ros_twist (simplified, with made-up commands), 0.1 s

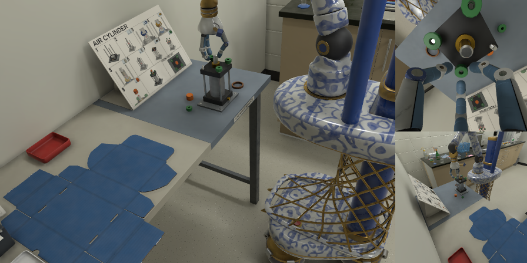R 469 104 995, 0 1 -100, 92 40 1, 34, tips 0 -25 146, 22 13 146, -22 13 147. Base. Camera -215 1106 1580, 49 -62 -61, -82 -56 -10

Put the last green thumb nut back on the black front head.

twist: {linear: {x: 0.017, y: 0.099, z: 0.139}, angular: {x: 0.00, y: 0.00, z: -0.26}}
gripper: {position: 0.034}
thumb: {thumb_x: 0.000, thumb_y: 0.000, thumb_z: 0.000}
index: {index_x: 0.000, index_y: 0.000, index_z: 0.000}
middle: {middle_x: 0.000, middle_y: 0.000, middle_z: 0.000}
cmd_vel: {linear: {x: 0.000, y: 0.000}, angular: {z: 0.00}}
